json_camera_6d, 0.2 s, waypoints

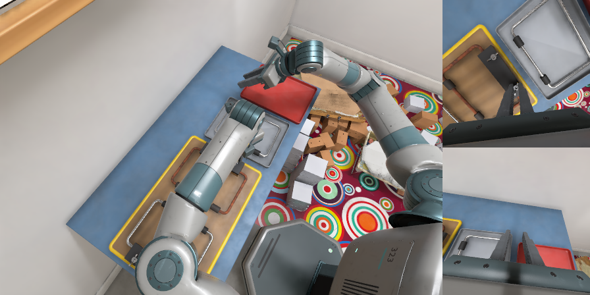R 87 -249 795, -60 0 80, 51 -77 39, 34. L 52 42 732, -3 43 90, 85 -47 25, 13. Camera 735, 3 -43 -90
{"right": {"position": [0.087, -0.249, 0.795], "rotation": [-0.616, -0.639, -0.460, 0.510, -0.769, 0.386], "gripper": 0.034}, "left": {"position": [0.052, 0.042, 0.732], "rotation": [-0.527, -0.772, 0.354, 0.849, -0.467, 0.247], "gripper": 0.013}}

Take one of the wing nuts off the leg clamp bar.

{"right": {"position": [0.087, -0.249, 0.795], "rotation": [-0.616, -0.639, -0.460, 0.510, -0.769, 0.386], "gripper": 0.034}, "left": {"position": [0.040, 0.051, 0.707], "rotation": [-0.526, -0.773, 0.354, 0.850, -0.466, 0.246], "gripper": 0.000}}
